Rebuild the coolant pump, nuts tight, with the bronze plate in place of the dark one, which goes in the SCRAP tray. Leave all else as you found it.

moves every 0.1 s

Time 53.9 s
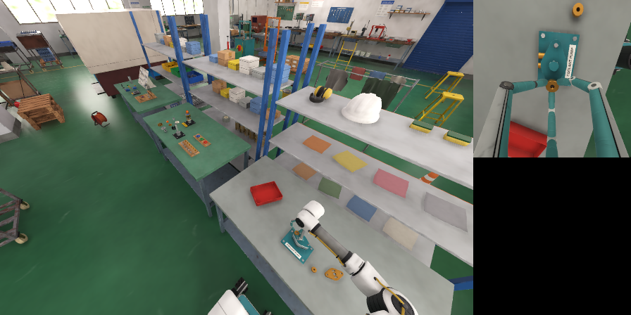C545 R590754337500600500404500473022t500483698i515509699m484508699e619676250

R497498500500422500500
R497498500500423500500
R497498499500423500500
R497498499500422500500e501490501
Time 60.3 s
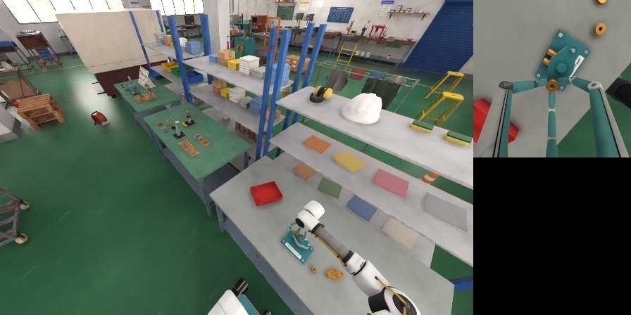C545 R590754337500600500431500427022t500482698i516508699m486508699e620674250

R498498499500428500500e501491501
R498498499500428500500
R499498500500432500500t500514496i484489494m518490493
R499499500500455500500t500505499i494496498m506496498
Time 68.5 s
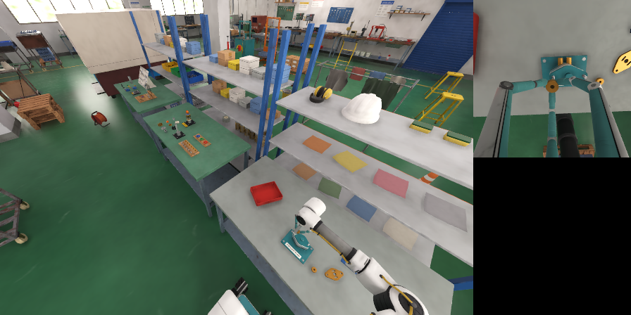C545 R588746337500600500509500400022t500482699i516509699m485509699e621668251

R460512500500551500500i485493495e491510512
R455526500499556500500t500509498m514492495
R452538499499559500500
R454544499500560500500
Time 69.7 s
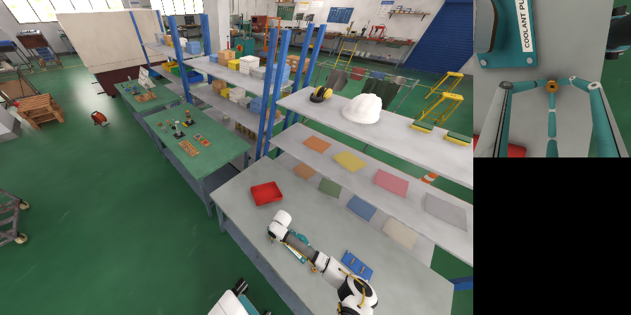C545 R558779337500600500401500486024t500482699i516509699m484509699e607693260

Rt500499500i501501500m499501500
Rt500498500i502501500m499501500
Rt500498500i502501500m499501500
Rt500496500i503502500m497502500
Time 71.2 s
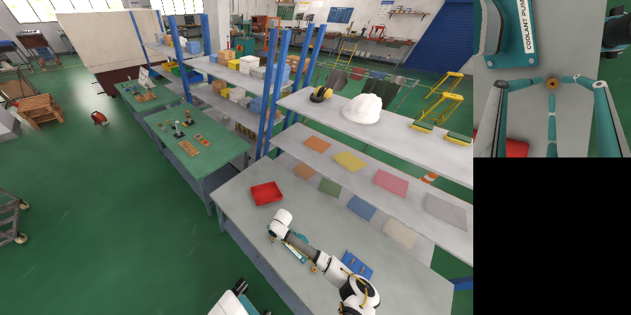C545 R558772336500600500401500489048t500469700i526515699m474515699e608691260

R523450495500528500500t500484500i514508500m486508500
R534448492500541500500t500484500i515509500m485509500
R540448491500551500500t500487500i512507500m488507500
R544452490500555500500
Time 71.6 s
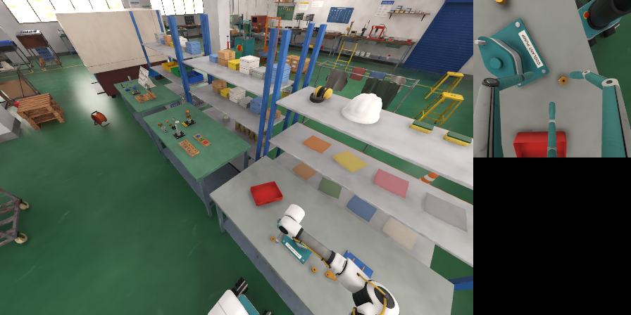C545 R570755334500600501406500535088t500449700i544525699m456525700e615684255

R547461489500556500500
R549472488499557500500e519491474
R551482488499557500500e517494474
R549491489499554500500e515497475
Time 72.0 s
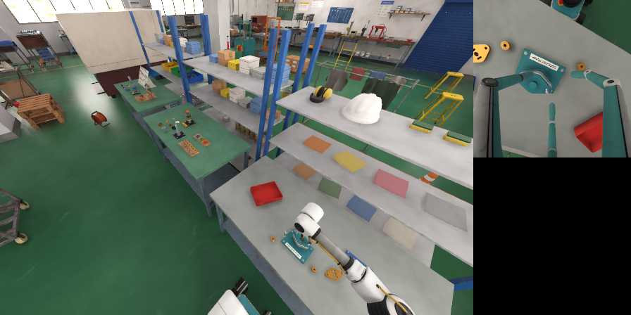C545 R586746330500600500448500585091t500448700i545526699m455526699e621681246

R539503491500543500500
R526515494500530499500
R513527497500517499500
R504535499
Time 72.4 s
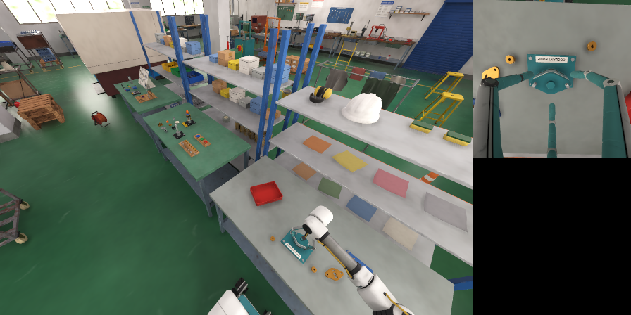C545 R595752328500600500480500598091t500448700i545526699m455526699e623683241

R500537500
R498536500500500500500
R499529500
R498523500t500503500i497499500m502499500
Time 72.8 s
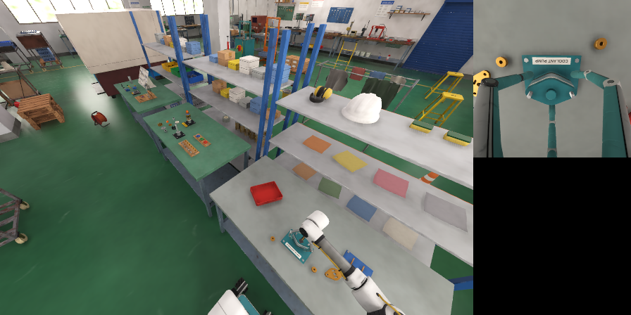C545 R595763328500600500480500598091t500448700i545526699m455526699e622689240

R499513500t500508500i493496500m507496500
Rt500512500i490494500m510494500
Rt500512500i490494500m510494500
Rt500512500i490494500m510494500
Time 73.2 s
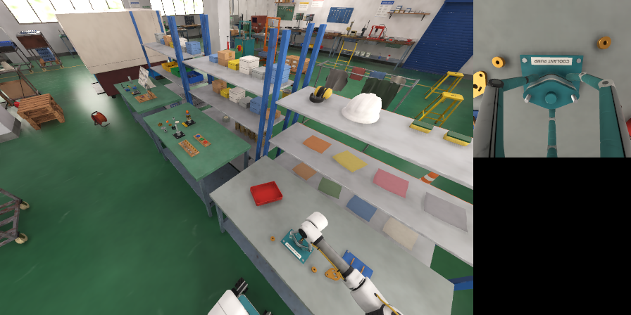C545 R595766328500600500480500598066t500463700i534519699m463521700e621691240

R498500499t500501500i495497500m501500500
Rt500506498i492495498m511494498
Rt500518495i479488494m526485493
R498499500t500529491i467481487m540477487
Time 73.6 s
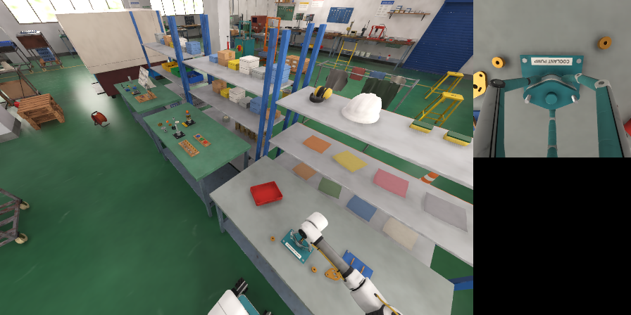C545 R595766328500600500480500598056t500468698i527513698m464521699e621691239

Ri468484488m540476486
Rt500525493i470490490m541475486
Ri470493491m539474487
Ri469494491
Rm538474487
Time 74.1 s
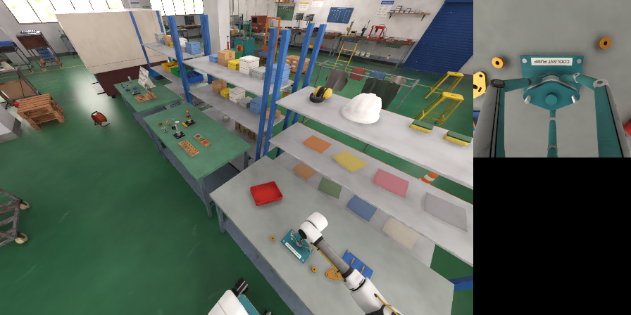C545 R595766328500600500481500598054t500469697i525510697m464522699e621691239

Ri469495491
hold
Ri469496491m539474487
R499494500
R499487500t500523494i468497491m539473487
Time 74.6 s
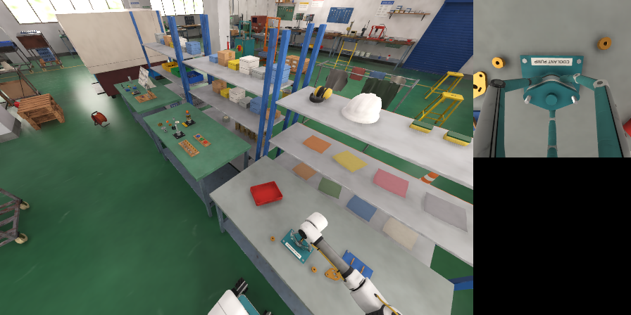C545 R595766328500600500480500598054t500470697i525511697m463522700e621691239

R499479501
R499472501i468497490m539472486
R499468501
R499467501
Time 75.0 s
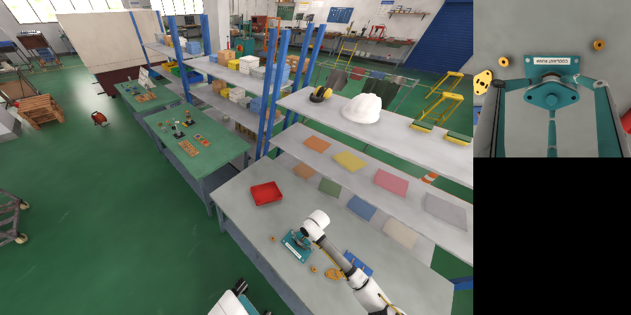C545 R595759327500600500480500598054t500470697i524512698m463522700e622688240

R499466501t500521494i468498490e505481502
R499462501
R499461501
R498461500
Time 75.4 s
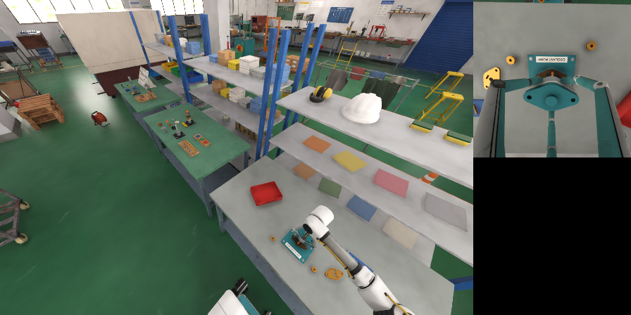C545 R595749328500600500480500598054t500471697i523514698m461521700e623682240

R494467495
R486478489t499519495i473495491m545476486
R478490481t499519495i474494491m546478485
R469501474
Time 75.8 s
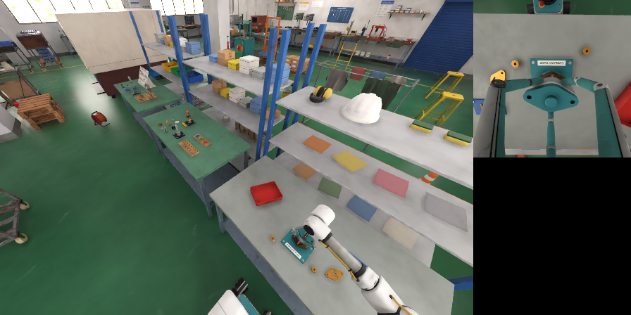C545 R591742324500600500480500598054t500472697i520516697m458521700e624679239

R463513468t499518496m546477486
R459525465
R459536465t499517496i474493492m547478486
R463545468
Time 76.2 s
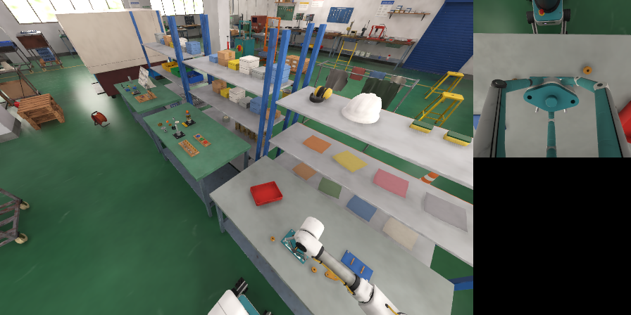C545 R578751313500600500480500598054t500472697i521516698m459522700e625686235

R468551472t499516495
R471553475t499516496i473493491m546477485e493531486
R475550479t499515496e493527488
R481544484t499515496
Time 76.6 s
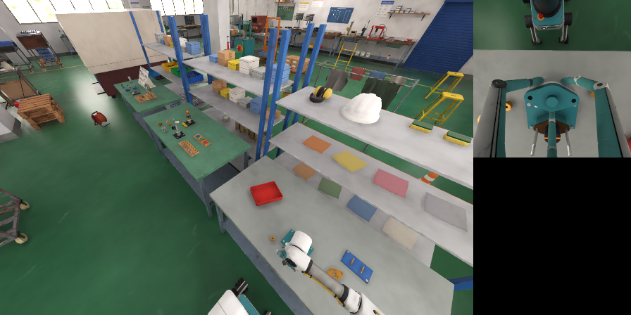C545 R569769305500600500481500598054t500473697i522515698m460523700e622696231

R487535490t499515496i473494491m546477485
R493525495t498515496
R497516498t499507498i486497496m524488495
R498508499t500499500i499500500m500499500
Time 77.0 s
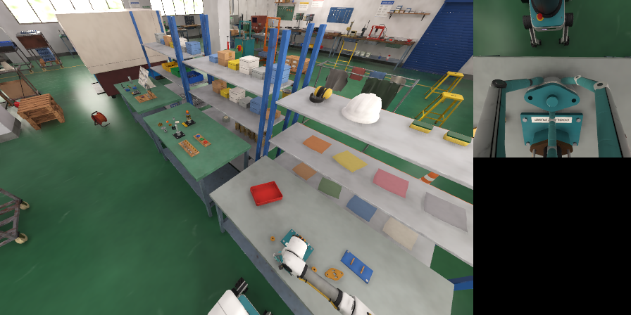C545 R567779303500600500480500598055t500472697i523515698m460523700e620702229

Ri501500500m499500500
Rt500499500i501502500m499501500
R499500500t500499500i501502500m499501500
Rt500498500i502502500m498501500
Rt500486501i512506501m493504500
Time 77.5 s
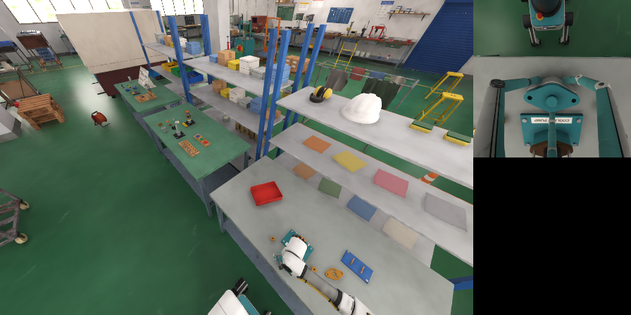C545 R567779303500600500480500598061t500469697i525517698m457525700e620703229

Rt500480502i518509501m489506500
Rt500483502i516508501
Rm497502500
Ri504501500m501500500
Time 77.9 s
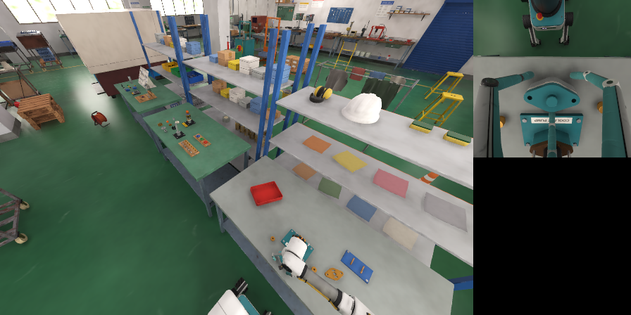C545 R567779303500600500480500598096t500449700i543526699m447530700e620703229

Rm503498500
Rm504498500
Rm504498500
Rm504498500
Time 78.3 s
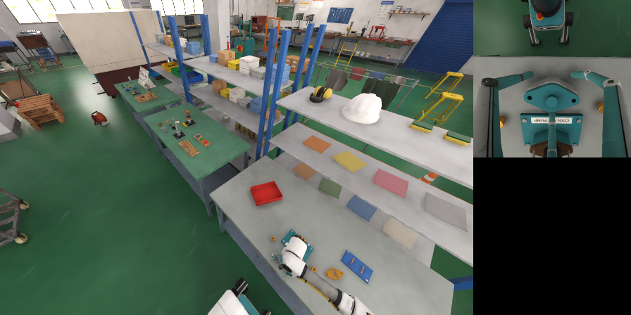C545 R567779303500600500480500598094t500448700i545526699m451528700e620703229

Rm504498500
hold
Rm501499500
R499498500
R499490500
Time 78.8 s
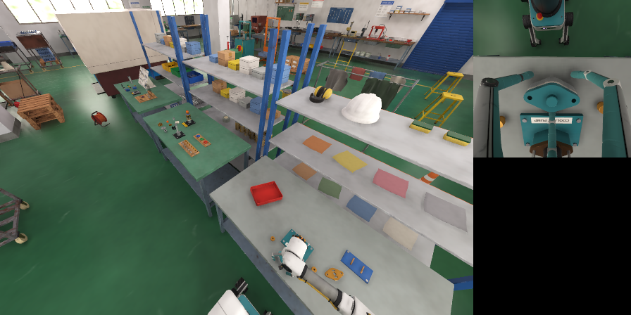C545 R567779303500600500480500598091t500448700i545526699m454526700e620702229

R499480500
R499467500
R500457501
R503453504
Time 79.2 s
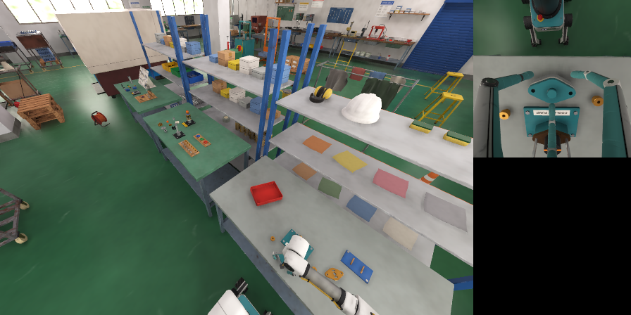C545 R567770303500600500480500598091t500448700i545526699m454526700e622699230

R509454510
R519458519
R530461528
R538464535e505471512
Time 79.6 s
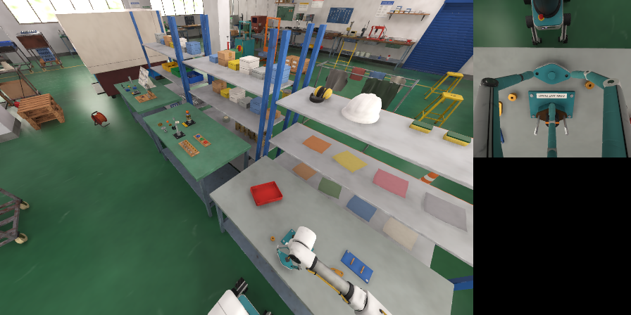C545 R573756308500600500480500598091t500448700i545526699m454526700e624691233

R542468539e504471513
R542474540e501476514
R541482538
R535492532
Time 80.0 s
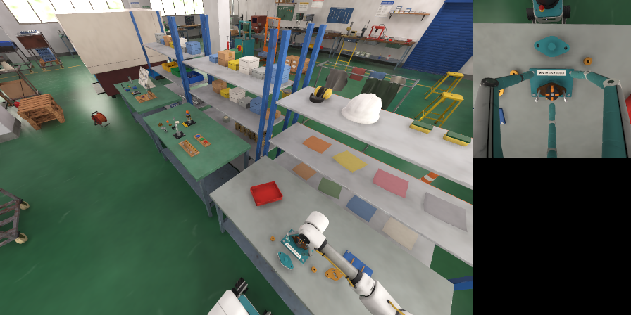C545 R586748320500600500480500598091t500448700i545526699m454526700e625683238

R527504525
R516520515
R507533507
R501540502
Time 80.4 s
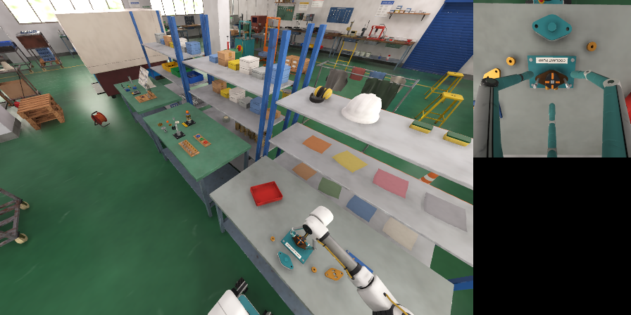C545 R595752327499600500480500598091t500448700i545526699m454526700e623684240

R499541500
R498539500
R498535500
R499528500
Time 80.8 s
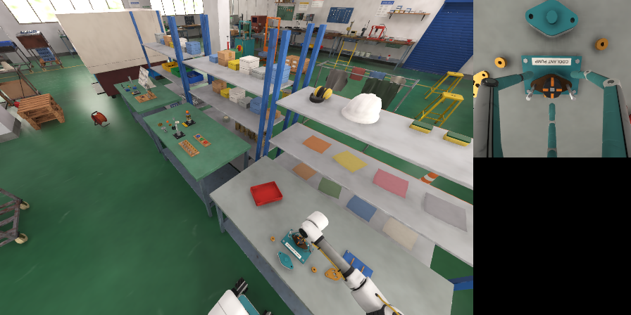C545 R595765328500600500480500598091t500448700i545526699m454526700e621691240

R499522499
R498513500
hold
hold
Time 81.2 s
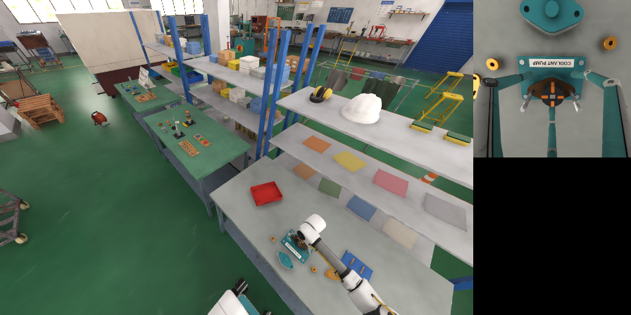C545 R595771328500600500480500598091t500448700i545526699m454526700e620694239

R499499500t500503500i498498500m502499500
Rt500504500i496498500m504498500
Ri496498500m504498500
Rt500506499i492495499m508495499
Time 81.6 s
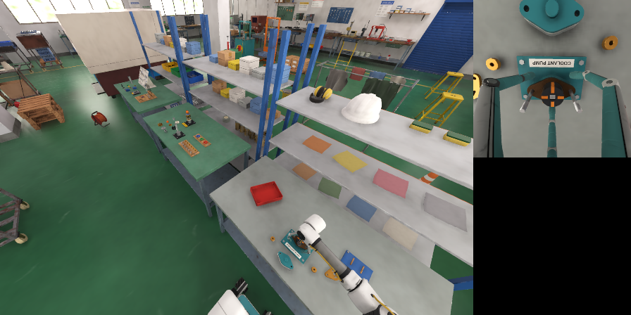C545 R595772328500600500480500598085t500451700i542524699m457525700e620694239

Rt500501500i499499500m501499500
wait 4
Rt500501500m501500500
R499499499t500503500i497499500m503499500
Rt500508500i493496500m507496500
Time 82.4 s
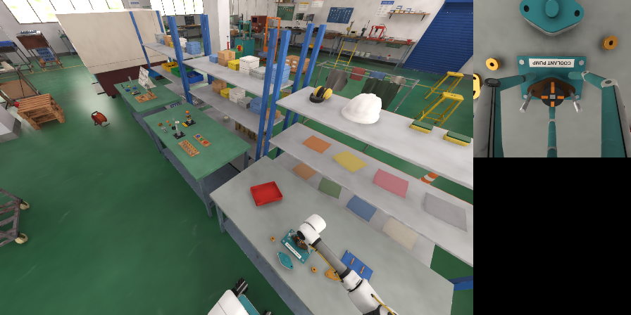C545 R595772328500600500480500598079t500454700i540523699m460523700e620694239

Rt500512500i490494500m510494500
Rt500512500i490494500m499500500
Rt500502499i496498499m507496499
Rt500507497i489494497m517490496
